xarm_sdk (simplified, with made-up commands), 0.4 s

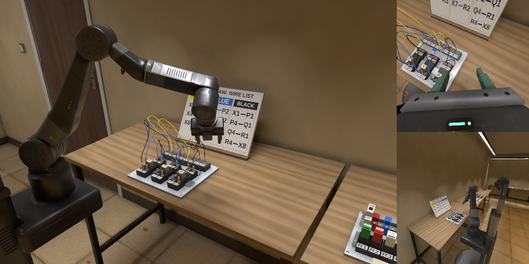R 451 -435 209, 50 32 -81, 54 -84 0, 66. Base. Camera -372 -1022 677, 73 56 -39, 59 -80 -5
arm.set_servo_cartesian([450.9, -435.0, 209.2, 179.8, -36.3, 32.7])
arm.set_gripper_position(508)
base.move(0.0, 0.0, 0.0)

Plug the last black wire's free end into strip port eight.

arm.set_servo_cartesian([434.3, -434.1, 215.4, 180.1, -36.0, 29.9])
arm.set_gripper_position(770)
base.move(0.0, 0.1, 0.0)
